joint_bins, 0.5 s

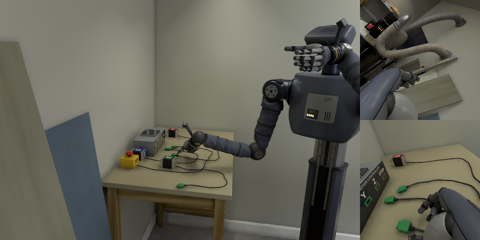R joints 0 10 44 100 -47 -90 129, 244 -674 42, 20 -68 -70, -96 -28 0, 25, tips 15 19 124, 15 75 125, 6 43 75, -10 40 66, -21 39 59. L joints 86 16 -43 131 22 -108 150, 474 3 607, 63 -77 2, -77 -62 14, 96, tips 15 12 123, 21 -106 124, 4 -106 125, -13 -107 122, -28 -104 102. Torso joints 771. Base. Camera 1421 398 614, -71 -66 -24, -68 73 2

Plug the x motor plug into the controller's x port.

129 138 125 113 134 131 136 58 128 131 128 128 126 128 128 128 127 128 128 128 128 128 128 128 128 128 128 128 128 128 255 128 128 128 128 128 128 128 128 128 128 128 128 128 128 128 128 128 128 128
